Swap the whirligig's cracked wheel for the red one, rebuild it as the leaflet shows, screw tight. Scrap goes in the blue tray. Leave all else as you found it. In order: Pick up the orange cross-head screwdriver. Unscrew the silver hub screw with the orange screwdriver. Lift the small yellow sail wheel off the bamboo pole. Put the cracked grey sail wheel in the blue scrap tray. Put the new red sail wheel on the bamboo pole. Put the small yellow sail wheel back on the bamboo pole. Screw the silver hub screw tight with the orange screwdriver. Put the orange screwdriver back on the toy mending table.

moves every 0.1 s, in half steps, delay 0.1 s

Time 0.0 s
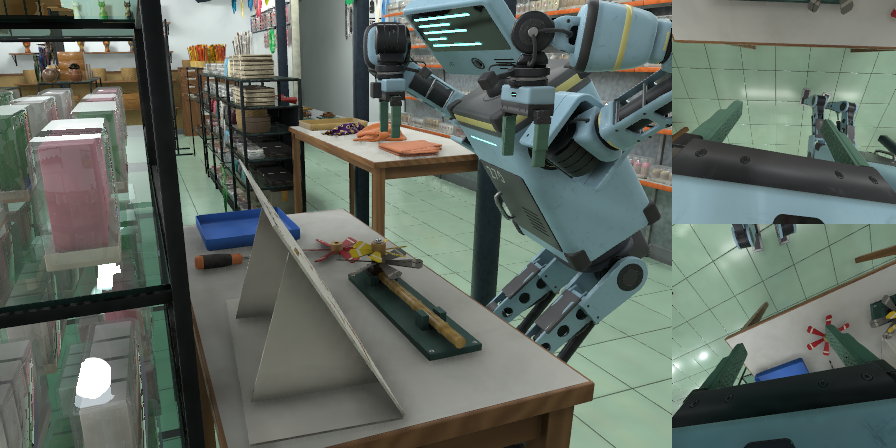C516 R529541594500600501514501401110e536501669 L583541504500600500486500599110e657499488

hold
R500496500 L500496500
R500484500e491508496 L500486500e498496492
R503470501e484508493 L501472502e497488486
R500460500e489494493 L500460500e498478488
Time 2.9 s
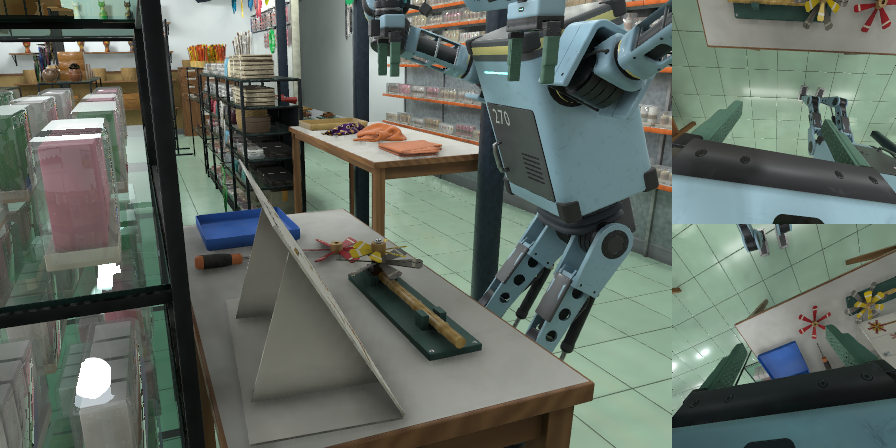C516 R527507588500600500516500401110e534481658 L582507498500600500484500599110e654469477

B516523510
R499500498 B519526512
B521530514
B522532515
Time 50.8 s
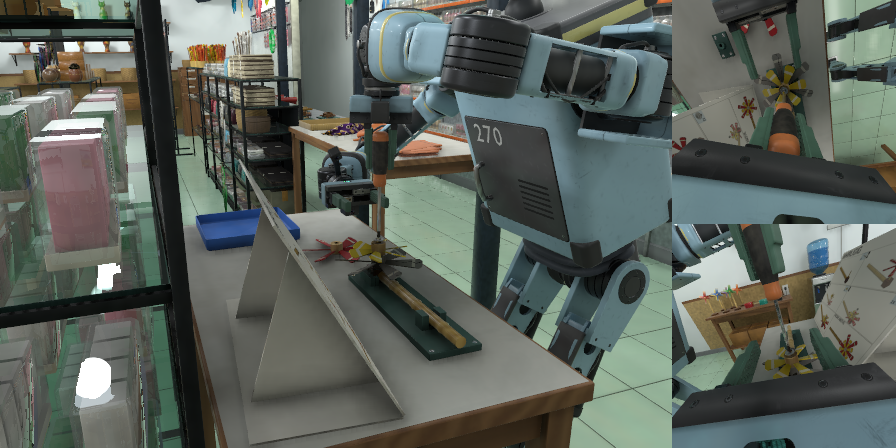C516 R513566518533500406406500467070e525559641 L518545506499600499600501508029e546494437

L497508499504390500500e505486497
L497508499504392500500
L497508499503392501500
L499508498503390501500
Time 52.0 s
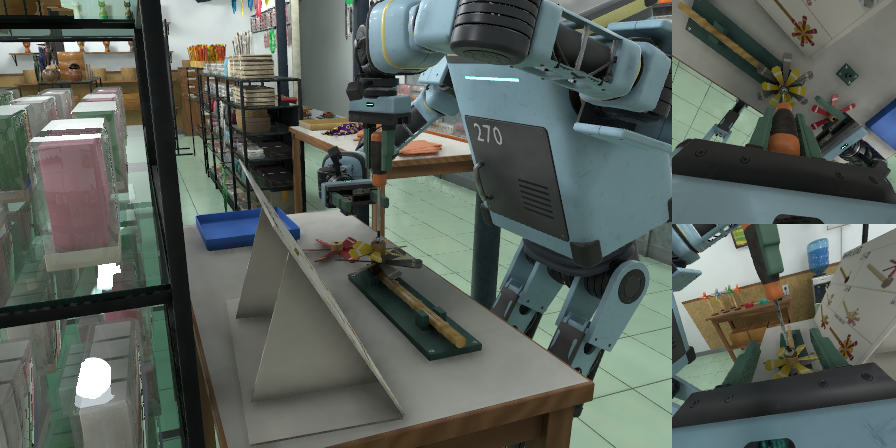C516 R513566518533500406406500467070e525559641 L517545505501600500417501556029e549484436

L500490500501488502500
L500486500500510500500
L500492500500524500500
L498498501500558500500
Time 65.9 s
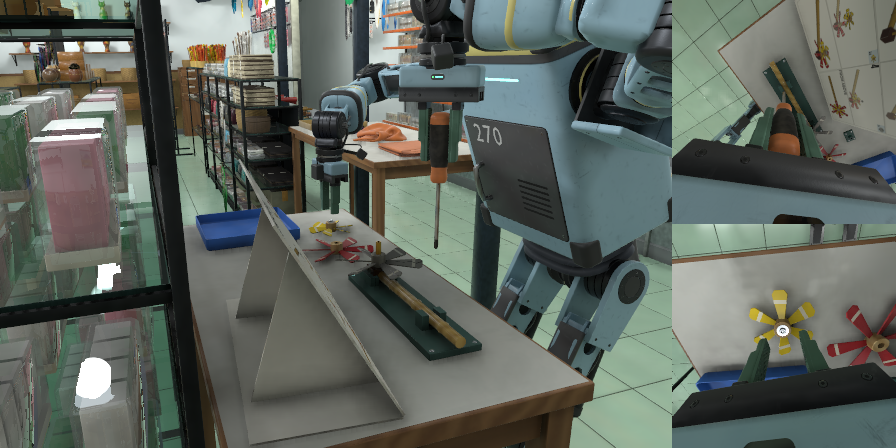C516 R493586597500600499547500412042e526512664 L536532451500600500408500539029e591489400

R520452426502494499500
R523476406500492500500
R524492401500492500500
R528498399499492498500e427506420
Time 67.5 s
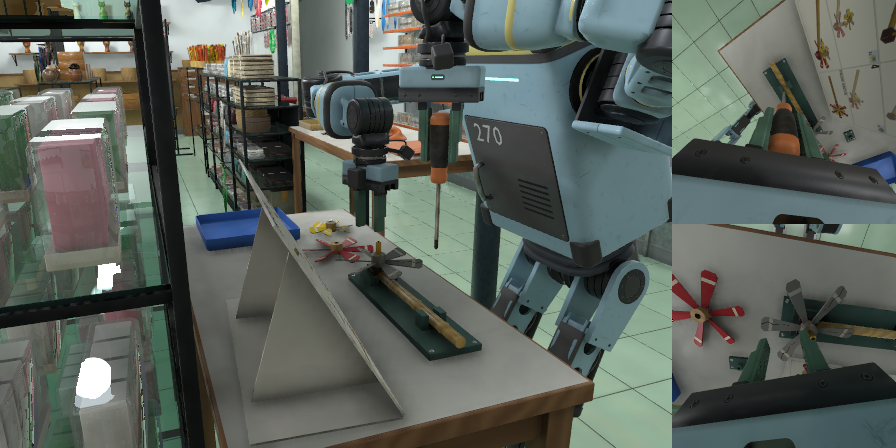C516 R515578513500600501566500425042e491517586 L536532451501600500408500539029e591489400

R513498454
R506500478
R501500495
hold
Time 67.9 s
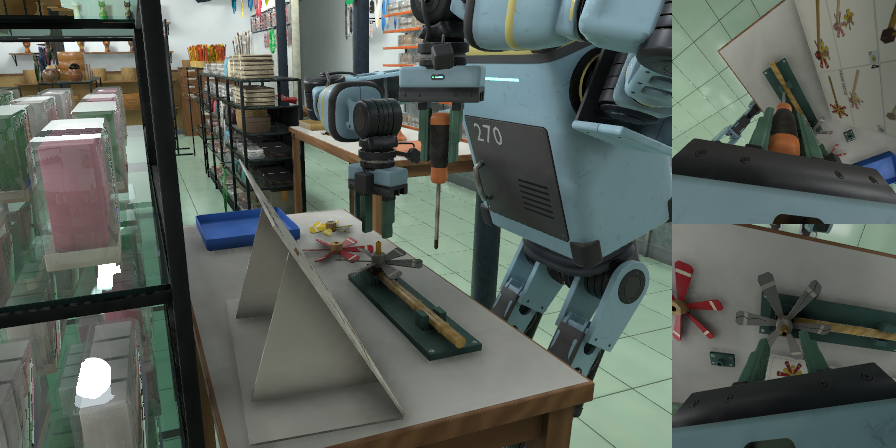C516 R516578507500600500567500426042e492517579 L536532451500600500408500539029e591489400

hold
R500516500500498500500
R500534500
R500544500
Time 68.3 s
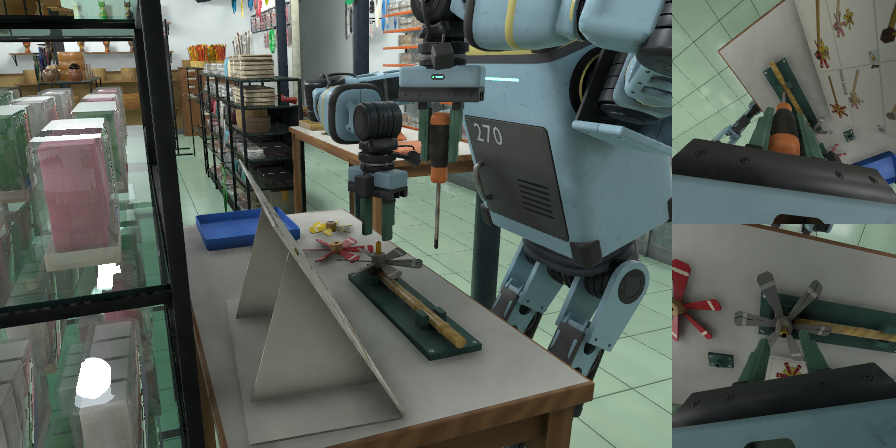C516 R516581507500600500568500426042e492519579 L536532451500600500408500539029e591489400

R500544500
R502536499
R502528499
R500516500
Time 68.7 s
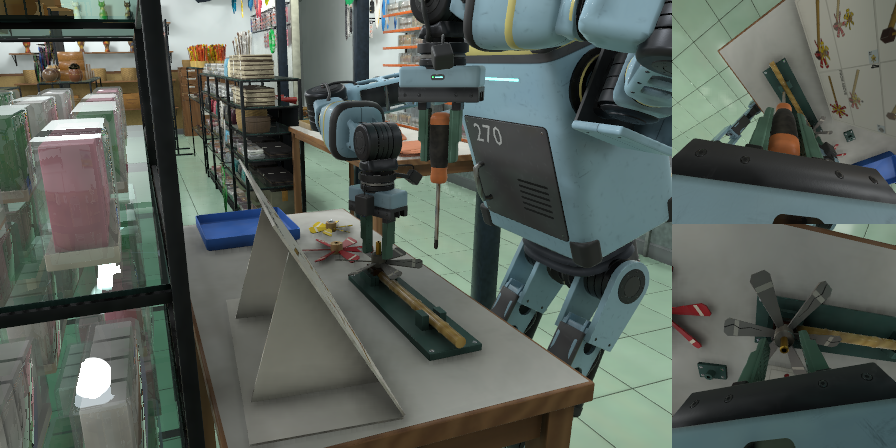C516 R517589507500600500568500426042e493524579 L536532451500600500408500539029e591489400

hold
hold
hold
R500500500500500500460
R500500500500500500460
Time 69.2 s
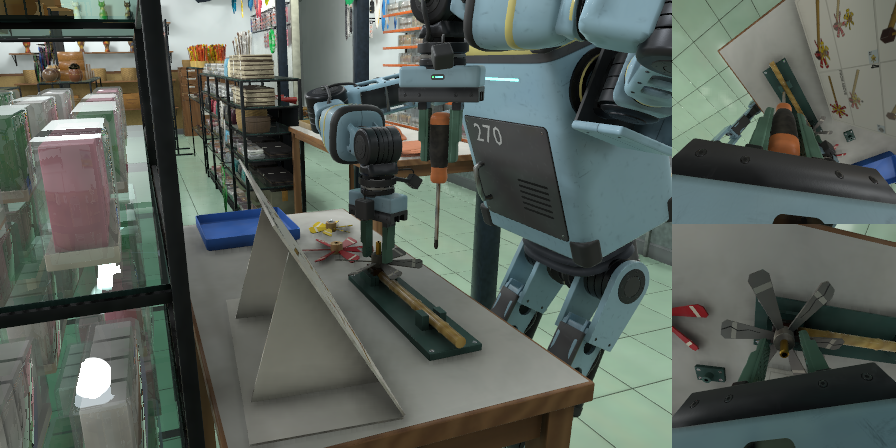C516 R517590507500600500568500426039e493524579 L536532451500600500408500539029e591489400

R500500500500500500461
hold
hold
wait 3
R502480499
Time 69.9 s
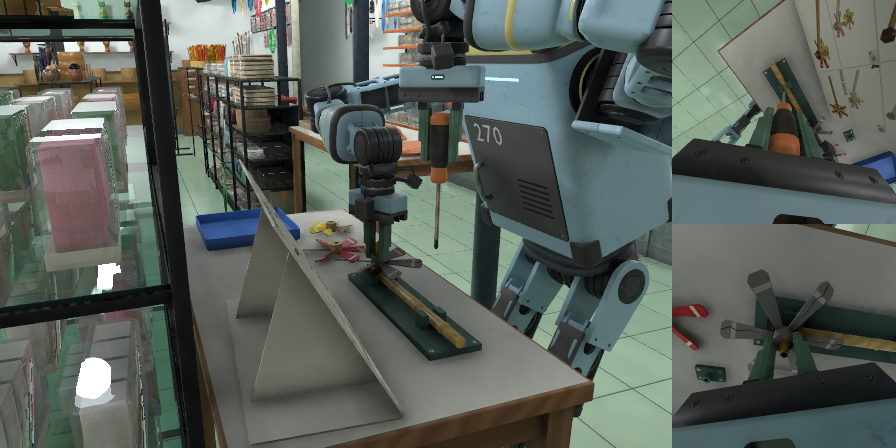C516 R517590507500600500568500426025e493524579 L536532451500600500408500539029e591489400

R502458499
R500436500
R497426506
R478436526
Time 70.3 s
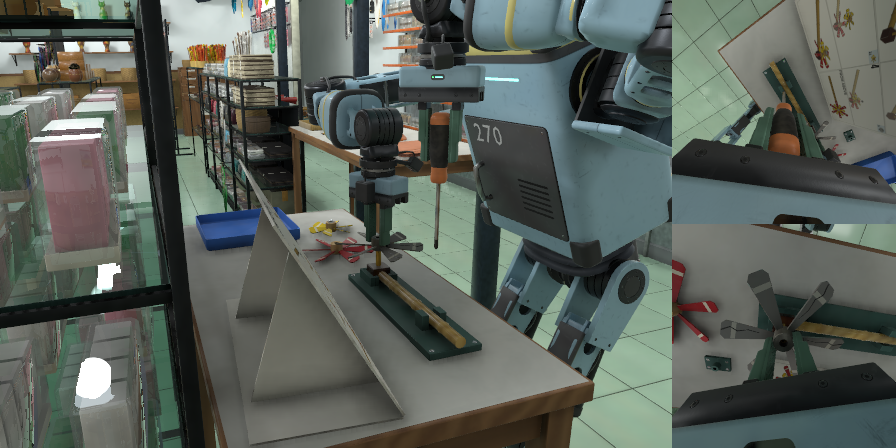C516 R516577507500600500568500426025e492517580 L536532451500600500408500539029e591489400

R458456552
R445478568
R437494575e495486588
R435502576500502500500
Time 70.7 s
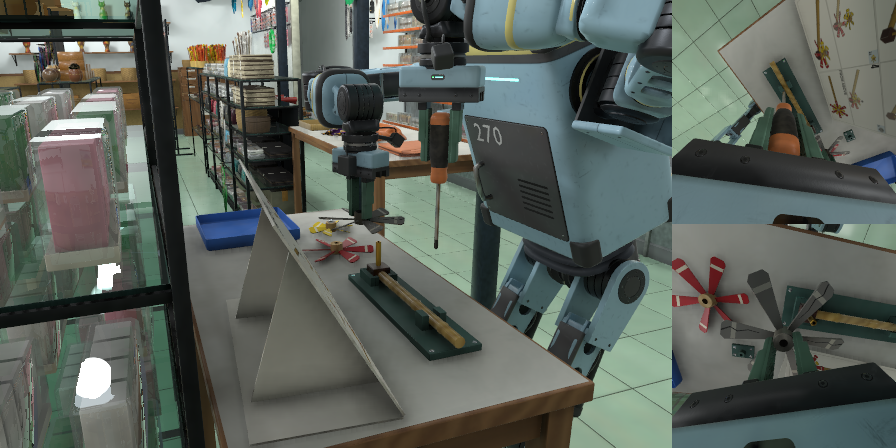C516 R505571521500600500568500426025e490513596 L536532451500600500408500539029e591489400

R435504576501506502500
R435506576501512502500
R434508574500516500500
R432510574500520500500
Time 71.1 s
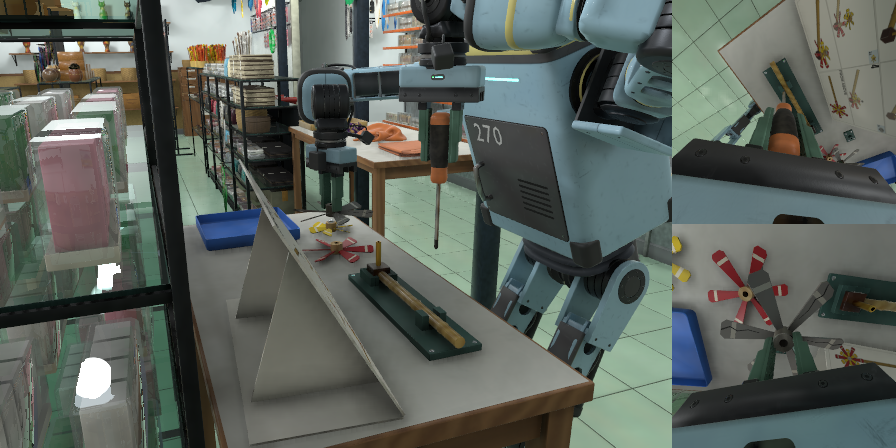C516 R491573538500600499561500421025e492513615 L536532451500600500408500539029e591489400

R432512574500524500500
R432514574500526500500
R431514572501528502500
R432514571501530502500e518496543
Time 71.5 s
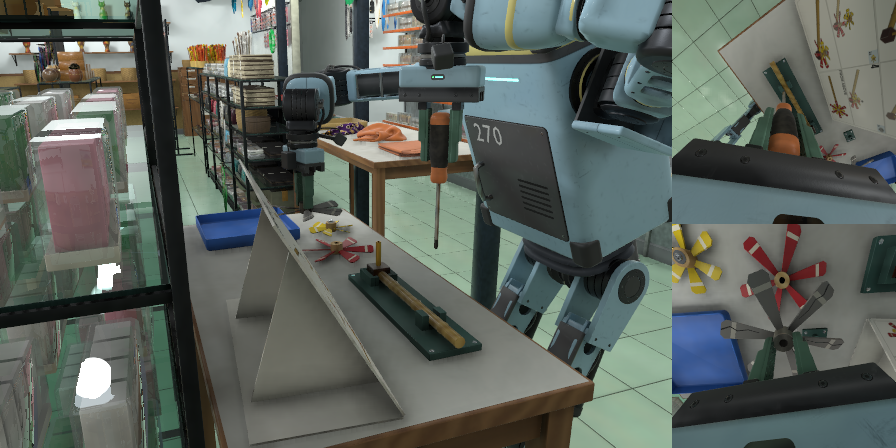C516 R476576554500600500545500411025e497514628 L536532451500600500408500539029e591489400

R432516571500530500500
R433516573500528500500
R433516573500526500500
R433518573500522500500
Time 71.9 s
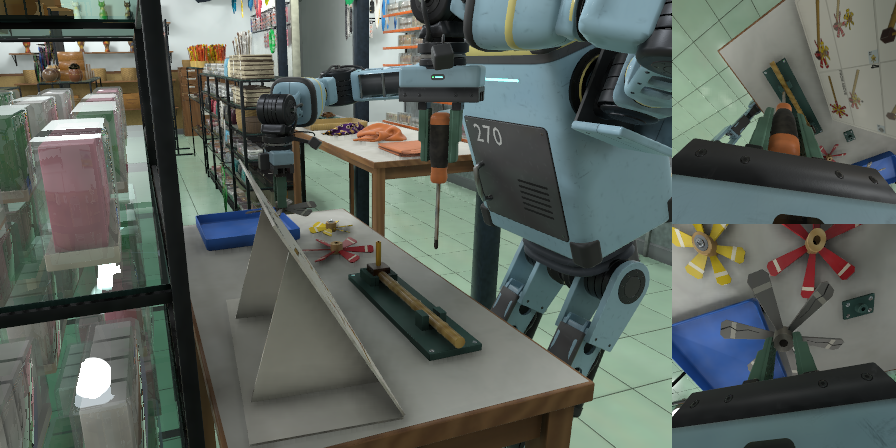C516 R461579570500600499524499403025e501514636 L536532451500600500408500539029e591489400

R432522571501516502500
R433524573501512502500
R437526571
R441526566500502500500
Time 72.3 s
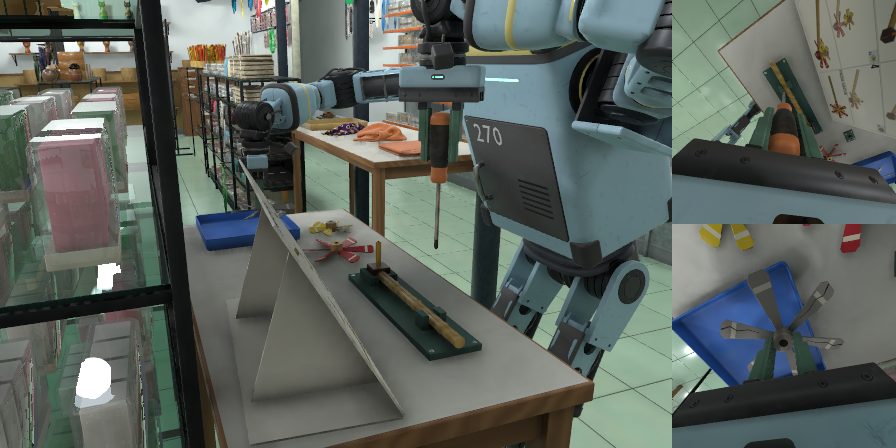C516 R446584586500600499515499401025e502517638 L536532451500600500408500539029e591489400

R446524559
R459518544e494500490
R471514530501500502500
R484506516
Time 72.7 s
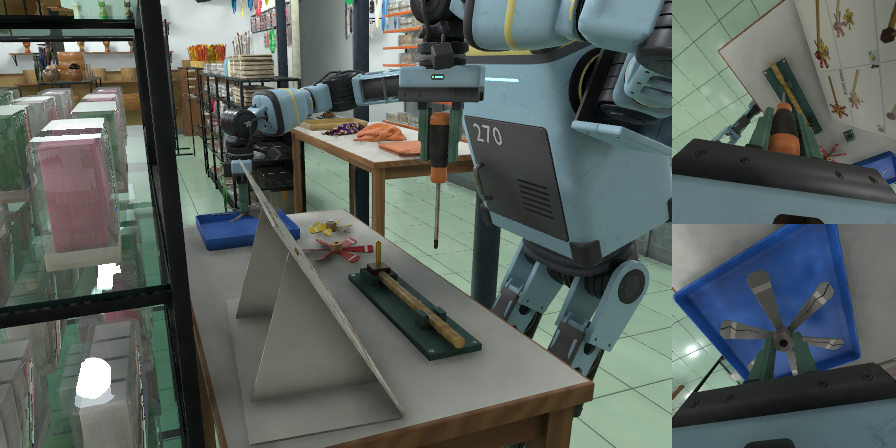C516 R437589597500600499515499401025e501517636 L536532451500600500408500539029e591489400

hold
hold
hold
R500516500
R500532500
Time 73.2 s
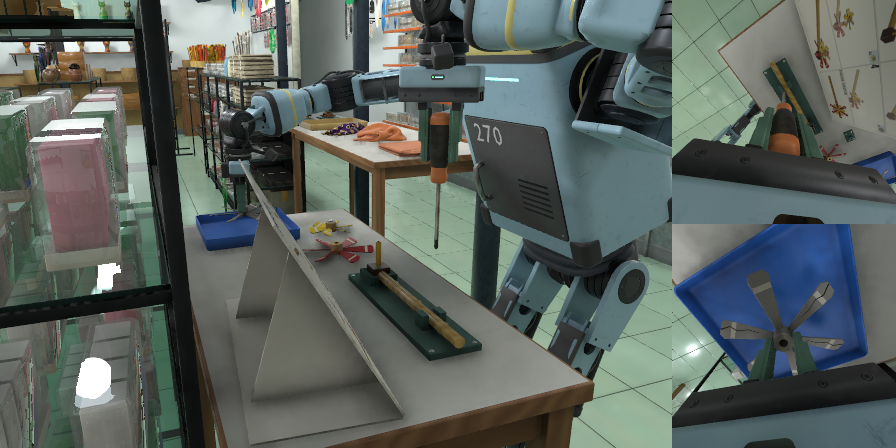C516 R436589597500600500515500401025e501518636 L536532451500600500408500539029e591489400

R500538500
R500534500
R502528499
R500522500
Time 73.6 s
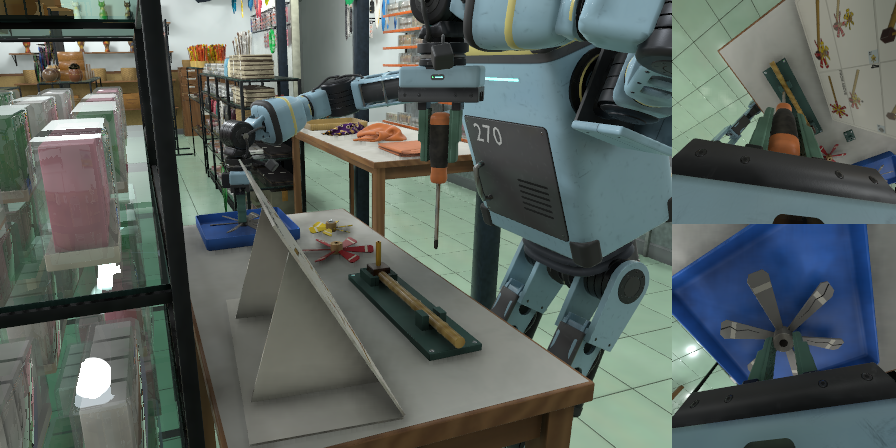C516 R436597597500600500515500401025e501521634 L536532451500600500408500539029e591489400

R500512500
hold
hold
hold
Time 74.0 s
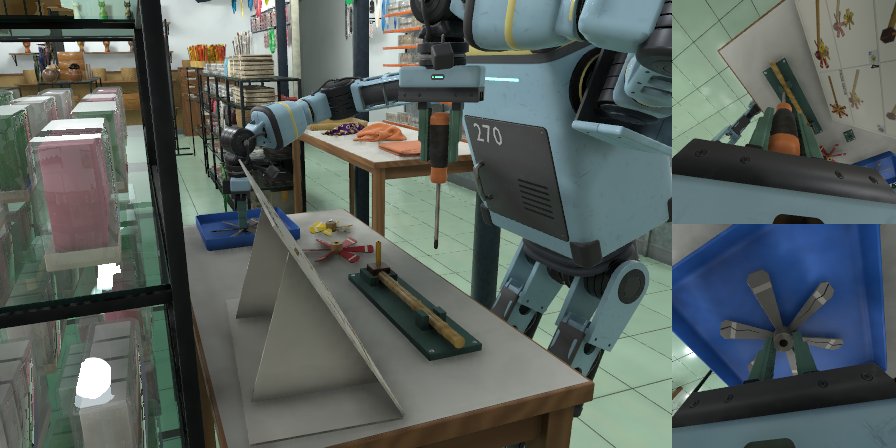C516 R436599597500600500515500401025e501522634 L536532451500600500408500539029e591489400

R500500500500500500517
hold
hold
hold
hold
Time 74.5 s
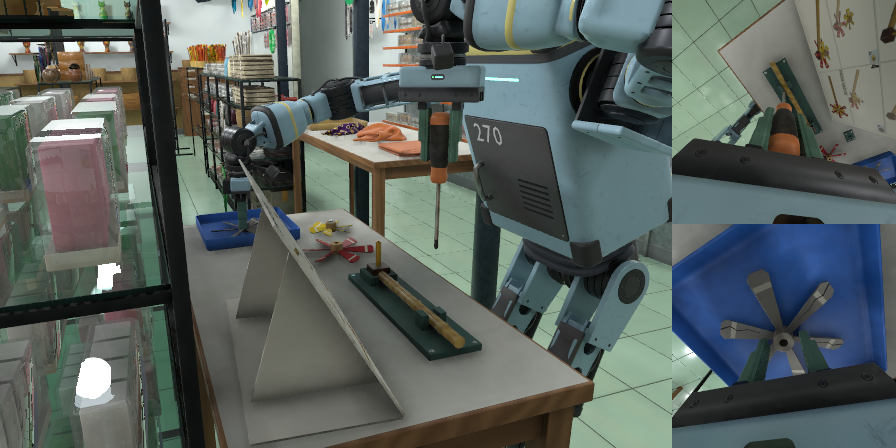C516 R436599597500600500515500401042e501522634 L536532451500600500408500539029e591489400

hold
R500476500
R502452499
R514436492
R530438480
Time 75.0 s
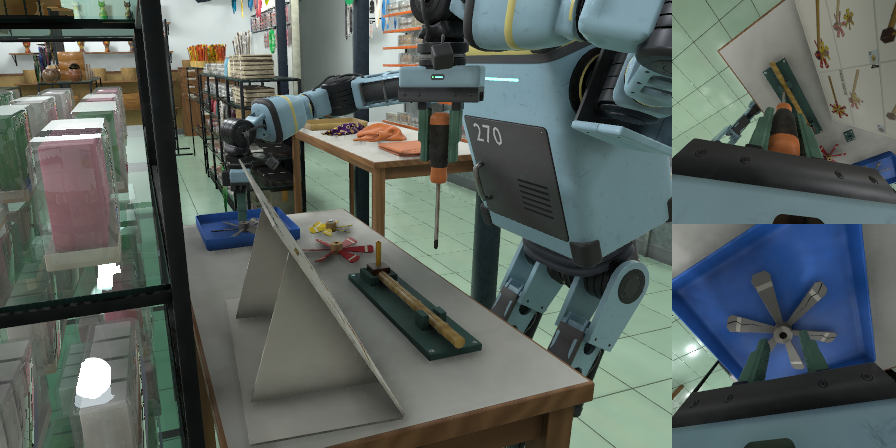C516 R438591596500600500515500401042e502519636 L536532451501600500408500539029e591489400

R551460464
R571488450
R581502444
R583506443
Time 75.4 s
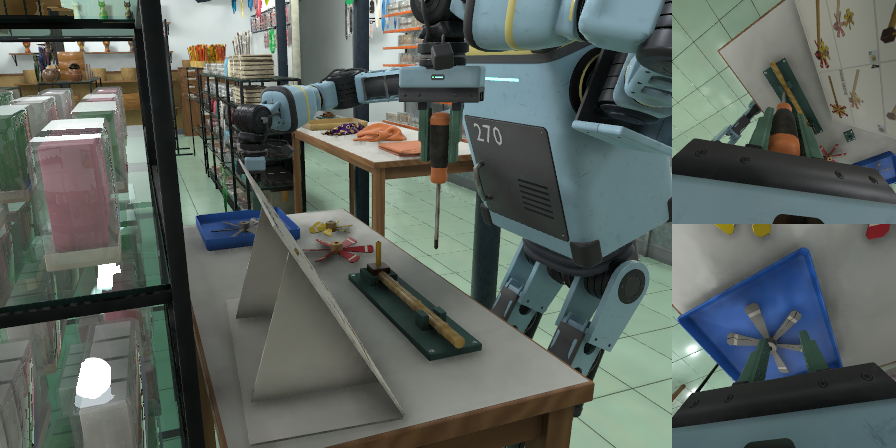C516 R452586586499600500515500401042e504516641 L536532451501600500408500539029e591489400

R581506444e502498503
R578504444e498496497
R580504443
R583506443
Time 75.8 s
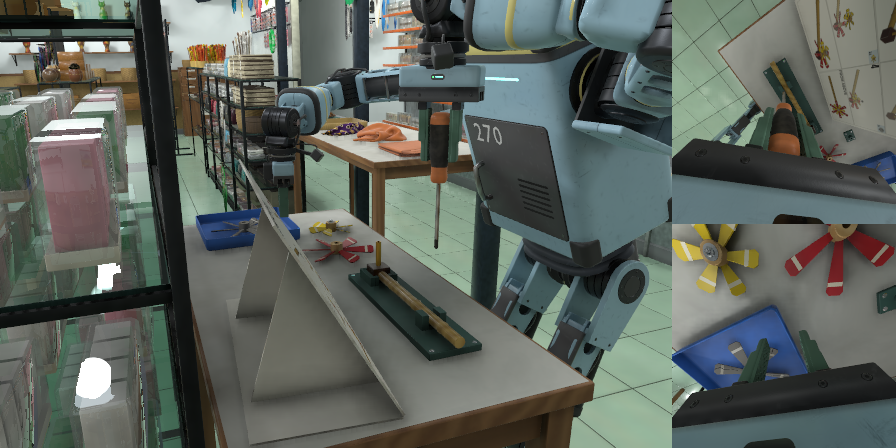C516 R470587574499600500515500401042e504516641 L536532451500600500408500539029e591489400

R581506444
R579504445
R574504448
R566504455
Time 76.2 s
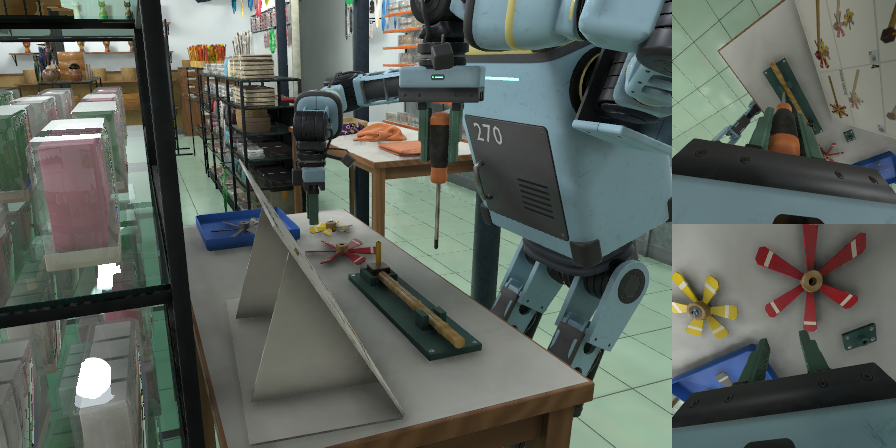C516 R487588562499600500515500401042e502519636 L536532451501600500408500539029e591489400

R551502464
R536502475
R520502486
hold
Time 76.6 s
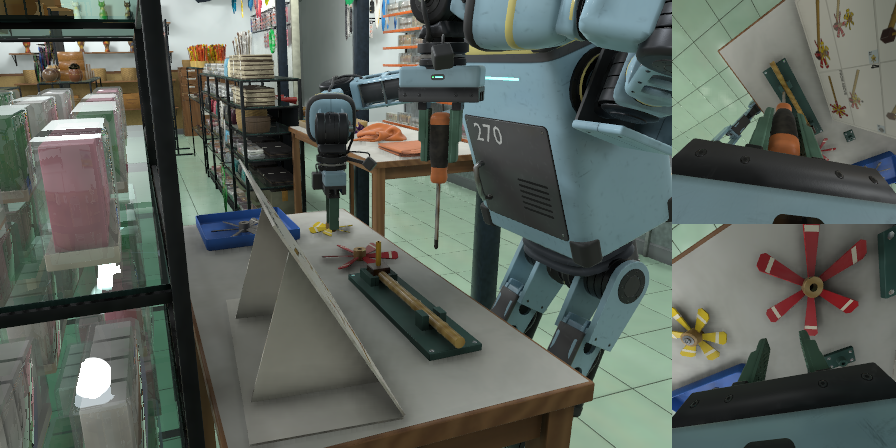C516 R496588556500600500515500401042e499521632 L536532451500600500408500539029e591489400

hold
hold
hold
R514504488e493498488
R532512475e488504475
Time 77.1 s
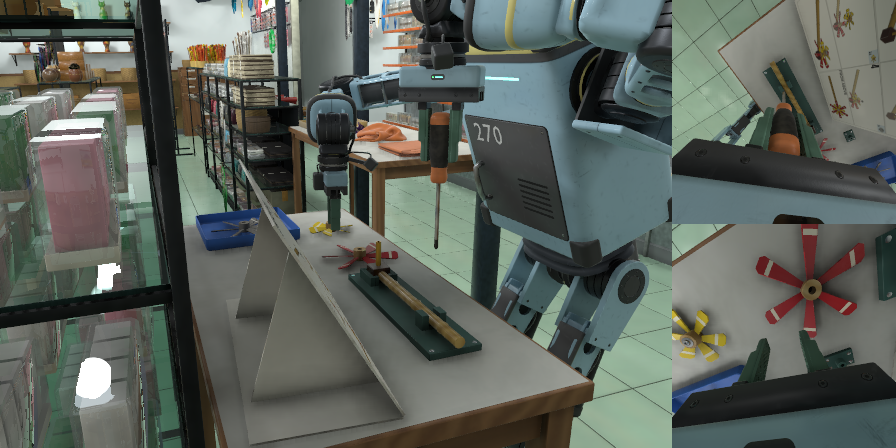C516 R497589555500600500515500401042e499521631 L536532451500600500408500539029e591489400

R545518463
R551522457
R547530462
R534536471
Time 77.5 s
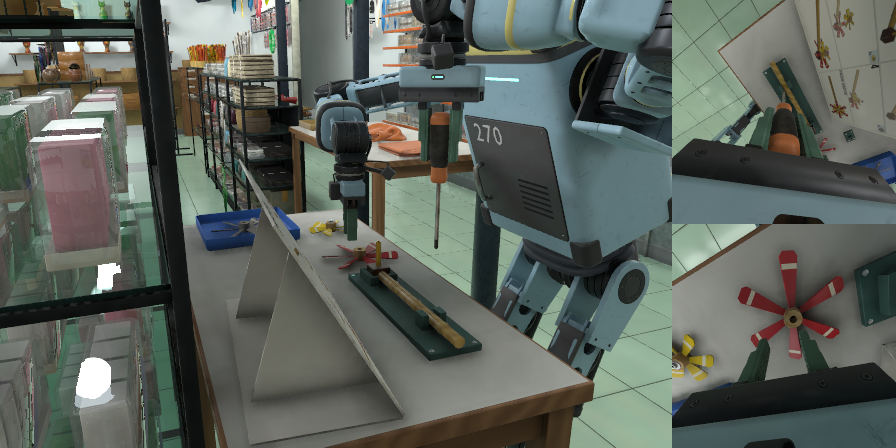C516 R507594546500600500515500401042e496525621 L536532451500600500408500539029e591489400

R519538485
R505534497
R500520500
hold
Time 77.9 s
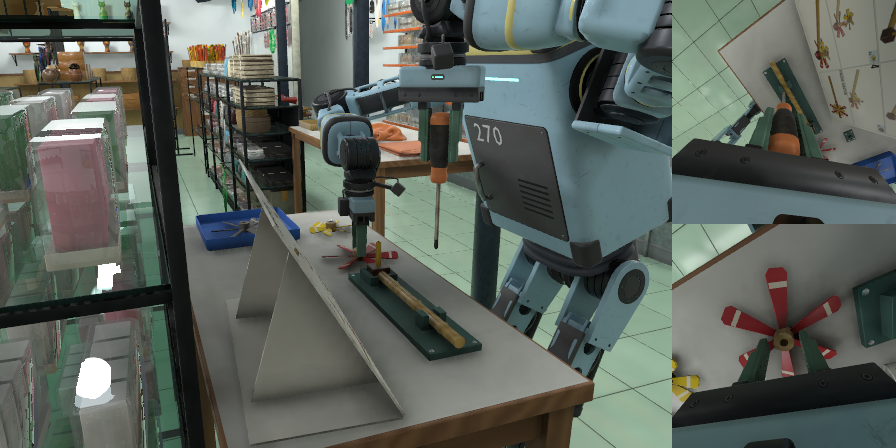C516 R509601545500600500515500401042e496530619 L536532451500600500408500539029e591489400

hold
hold
R500500500499500498460
R500500500499500498460
R500500500500500500462
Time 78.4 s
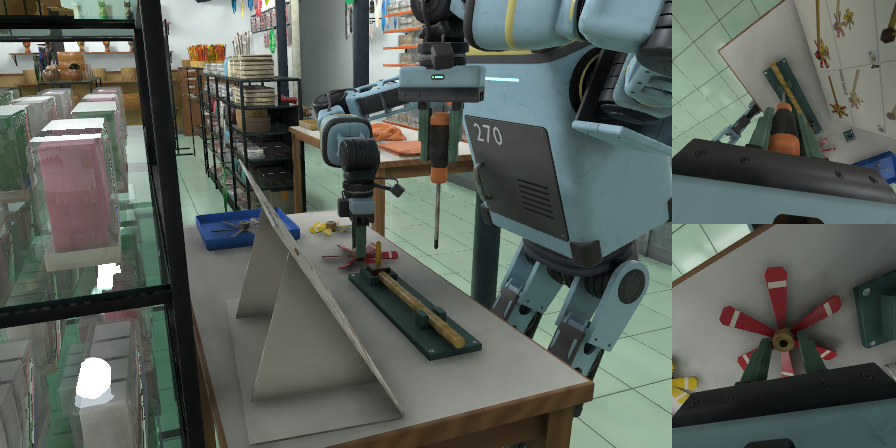C516 R509601545500600500515500401025e496530619 L536532451500600500408500539029e591489400

hold
hold
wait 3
R501476497
R501452495
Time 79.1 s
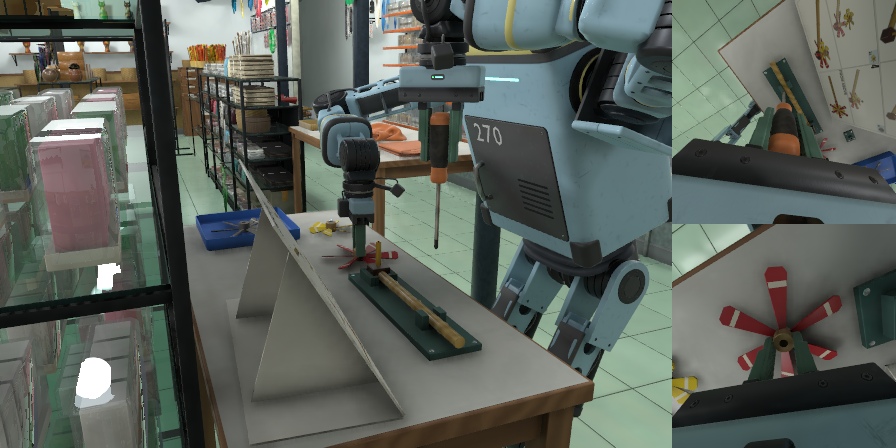C516 R509600544500600500515500401025e496529619 L536532451501600500408500539029e591489400

R502432487
R507422475
R511426455e481462451
R513438435
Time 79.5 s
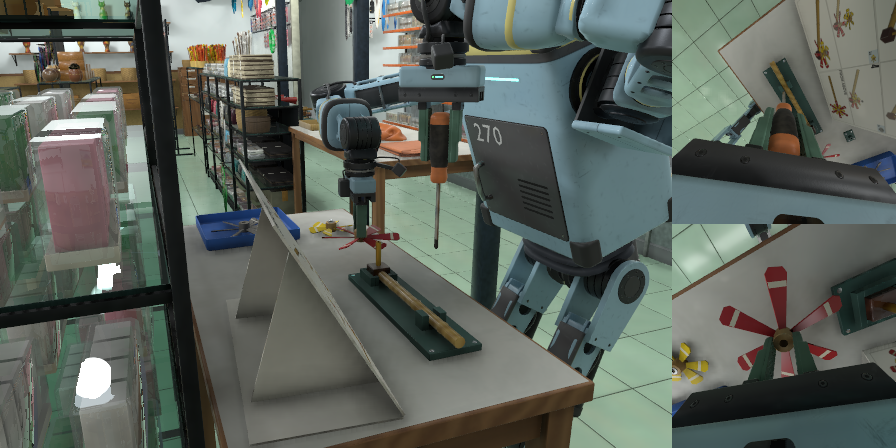C516 R510584540500600500515500401025e493521613 L536532451500600500408500539029e591489400

R515450422500492500500
R517460417500480500500
R517478417500460500500
R516492419500442500500
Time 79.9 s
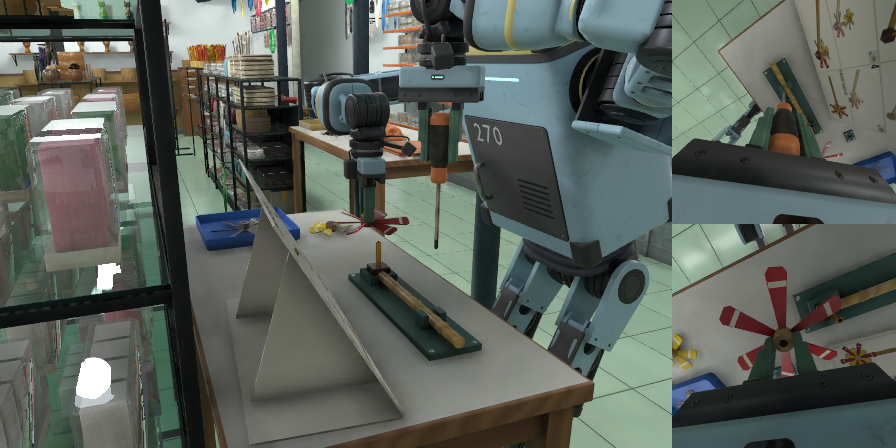C516 R513574523500600500526500403025e490517593 L536532451501600500408500539029e591489400

R516500431498440501500
R512504445498448501500
R506514462498464501500
R503520477500480500500
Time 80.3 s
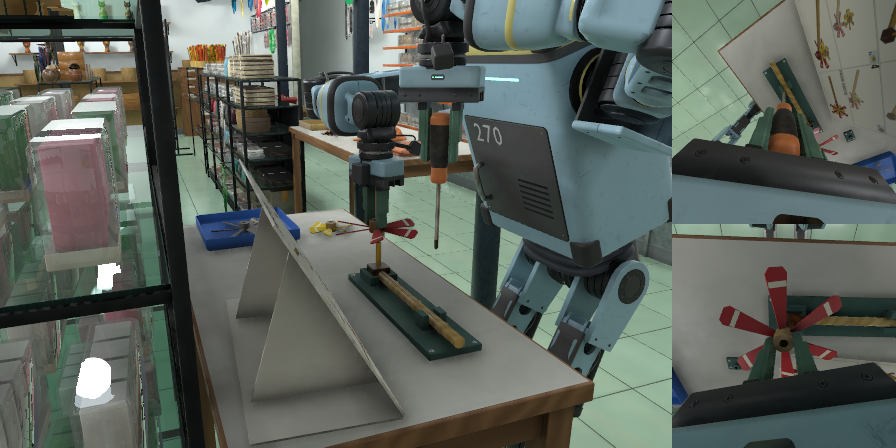C516 R516575508500600500563500422025e492518581 L536532451501600500408500539029e591489400

R501514490500490500500
hold
hold
R501500502
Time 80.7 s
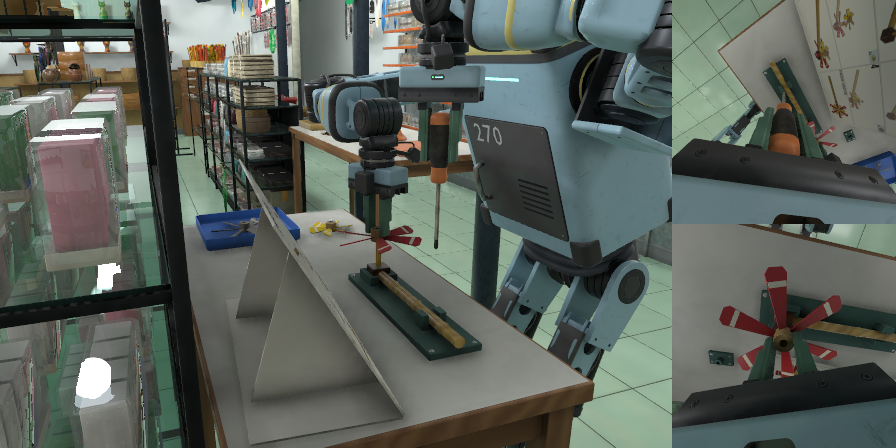C516 R517577507500600500568500427025e492519579 L536532451500600500408500539029e591489400

hold
hold
R501500502
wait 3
R500502500
R500506500
R500510500
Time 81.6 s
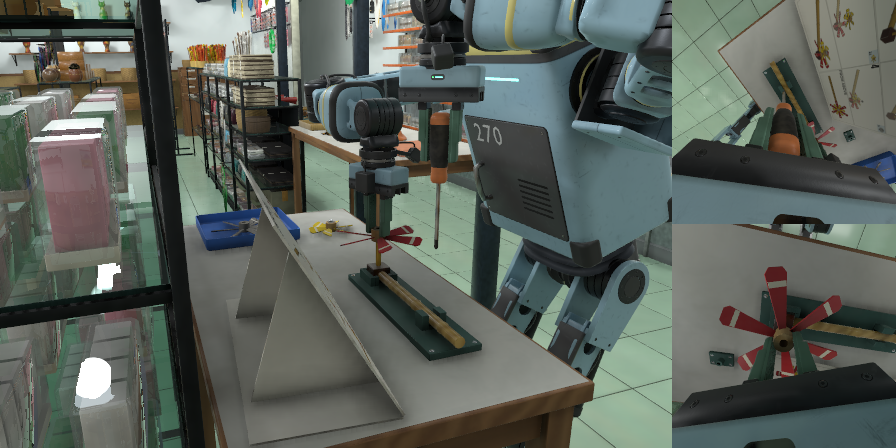C516 R517578507500600500568500427025e492519580 L536532451500600500408500539029e591489400

R500510500
R500510500
hold
hold
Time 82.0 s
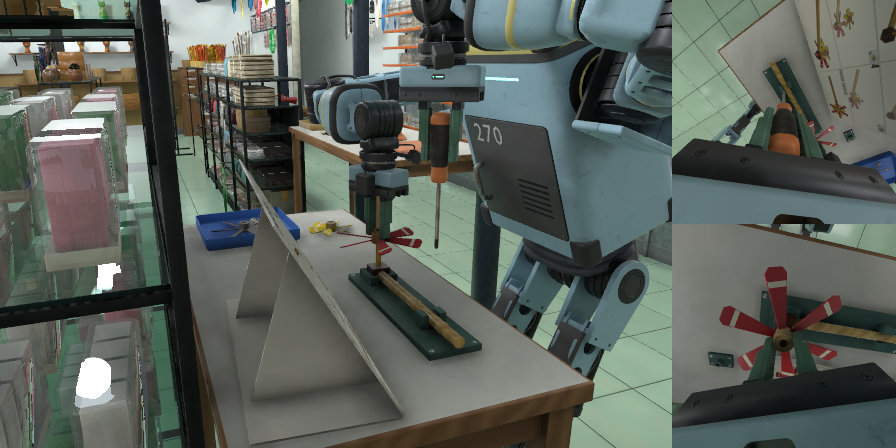C516 R517580507500600500568500427025e492520580 L536532451501600500408500539029e591489400

hold
hold
hold
hold
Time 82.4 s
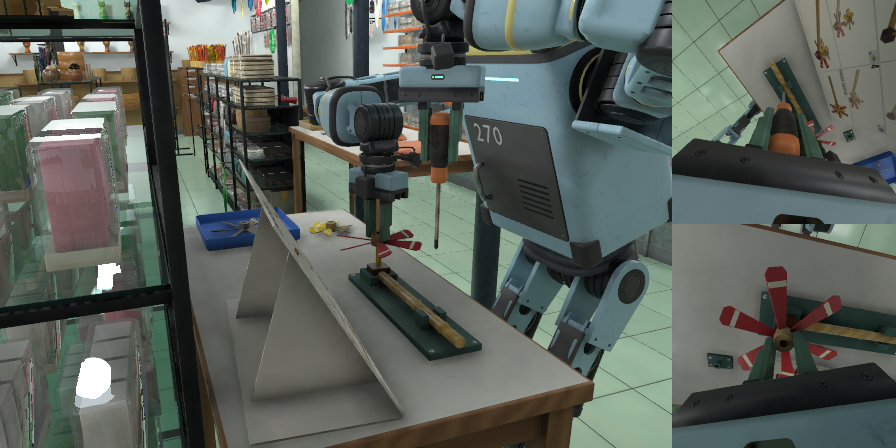C516 R517580507500600500568500427025e492520580 L536532451500600500408500539029e591489400

R499498498
hold
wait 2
R500516500
R500534500
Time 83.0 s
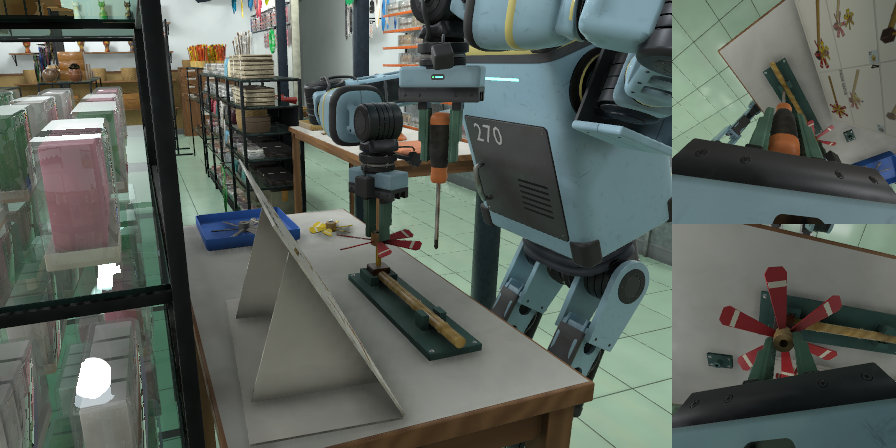C516 R517580507500600500568500427025e492520579 L536532451500600500408500539029e591489400

R502540499
R500536500
R500530500
R500522500
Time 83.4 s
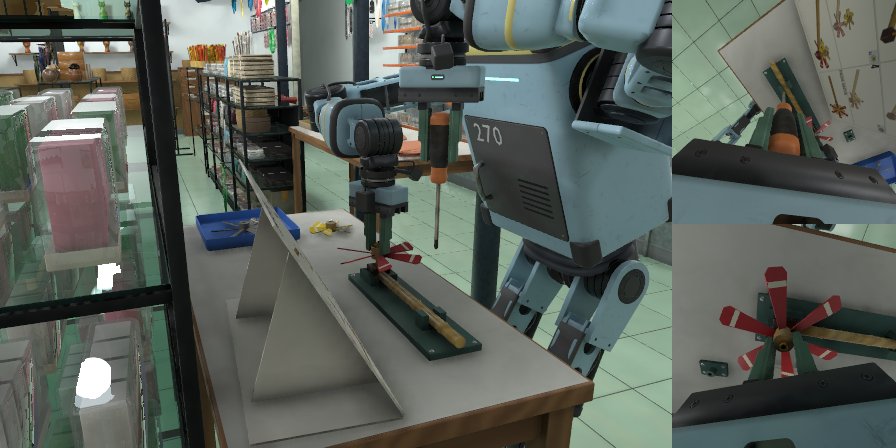C516 R517588507500600500568500427025e493525579 L536532451500600500408500539029e591489400

R501512502
hold
R500500500
hold
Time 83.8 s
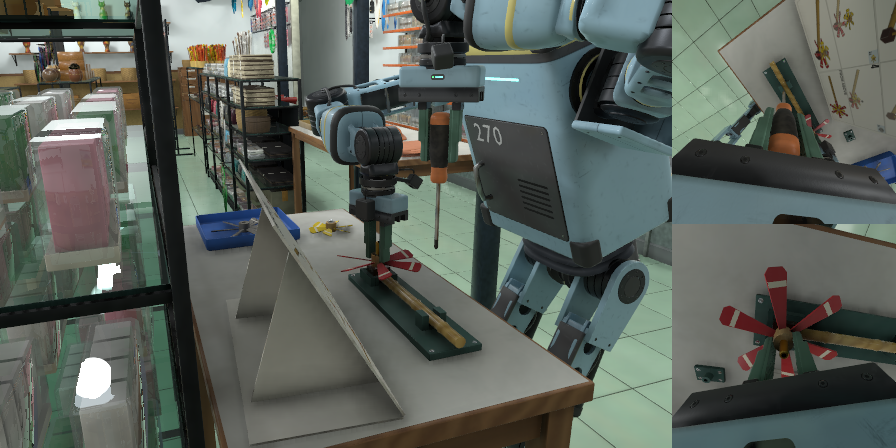C516 R517590507500600500568500427025e493526579 L536532451500600500408500539029e591489400

R500500500500500500517
hold
hold
hold
hold
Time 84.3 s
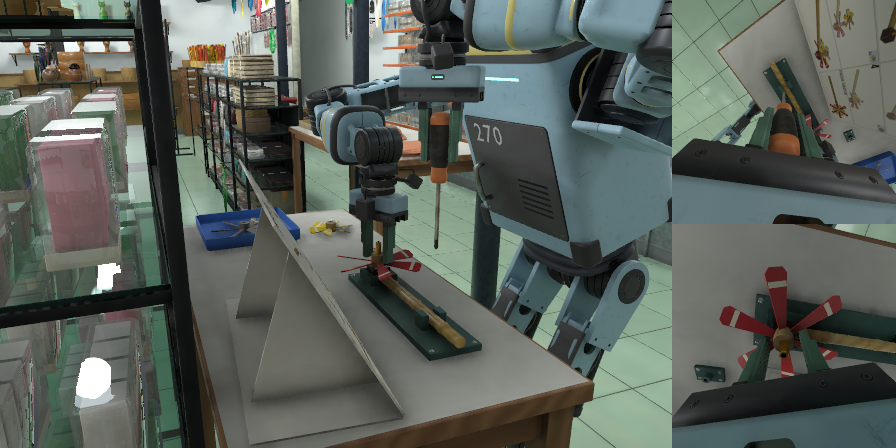C516 R517590507500600500568500427042e493526579 L536532451500600500408500539029e591489400

hold
R500476500
R499450503500502500500
R496436514500506500500
R492438530500512500500
